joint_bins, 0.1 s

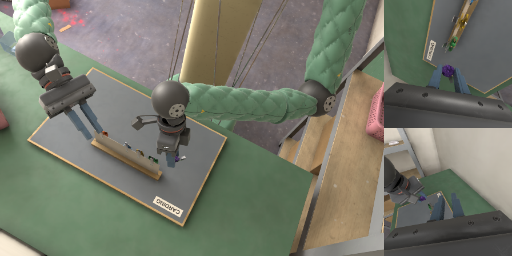R joints 7 51 -14 116 -95 41 -40, 725 -303 1097, 58 72 -38, 79 -60 9, 18. L joints 38 9 -60 100 18 -112 143, 694 -106 963, 28 19 -94, -96 13 -26, 28. Torso joints 888. Camera 1019 -132 1749, -48 7 -87, -15 97 16

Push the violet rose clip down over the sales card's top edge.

135 128 123 124 133 137 124 41 133 128 122 127 126 127 120 51 128
